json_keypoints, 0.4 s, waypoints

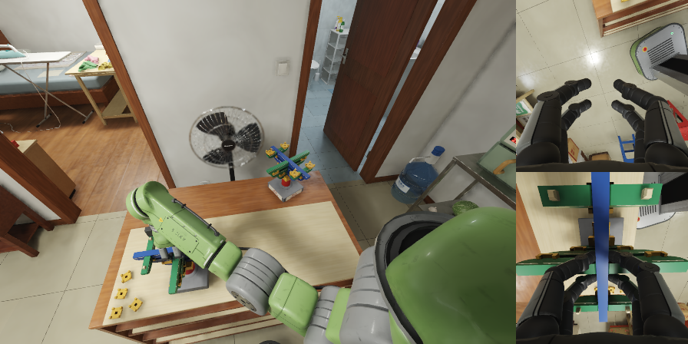R 491 77 1038, -1 1 -100, -96 27 1, 12, tips 18 -14 146, 18 15 146, -18 14 146, -18 -14 146. L 328 499 1045, 0 0 -100, -55 -84 0, 31, tips 18 24 146, 18 -23 146, -18 -24 147, -18 24 146. Base. Head -25 45. Camera 107 -32 1686, 64 -30 -70, -42 -91 0
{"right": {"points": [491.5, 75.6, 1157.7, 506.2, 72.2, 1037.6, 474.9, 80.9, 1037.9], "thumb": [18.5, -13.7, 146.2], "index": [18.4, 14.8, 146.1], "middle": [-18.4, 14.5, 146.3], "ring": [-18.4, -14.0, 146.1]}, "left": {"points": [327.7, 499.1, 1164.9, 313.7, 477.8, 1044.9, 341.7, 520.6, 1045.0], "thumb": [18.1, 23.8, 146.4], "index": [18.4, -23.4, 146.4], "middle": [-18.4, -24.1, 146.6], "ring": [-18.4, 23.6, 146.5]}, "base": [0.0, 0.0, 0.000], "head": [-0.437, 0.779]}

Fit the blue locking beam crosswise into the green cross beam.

{"right": {"points": [492.6, 78.9, 1156.7, 501.3, 77.1, 1036.6, 481.8, 82.7, 1036.8], "thumb": [18.5, -3.7, 142.2], "index": [18.4, -0.3, 140.1], "middle": [-18.4, -0.5, 140.3], "ring": [-18.4, 0.1, 141.1]}, "left": {"points": [327.7, 498.9, 1165.0, 315.2, 480.0, 1045.0, 340.1, 518.2, 1045.0], "thumb": [18.1, 20.8, 145.4], "index": [18.4, -19.4, 145.4], "middle": [-18.4, -20.1, 145.5], "ring": [-18.4, 19.6, 145.4]}, "base": [0.0, 0.1, 0.000], "head": [-0.436, 0.779]}
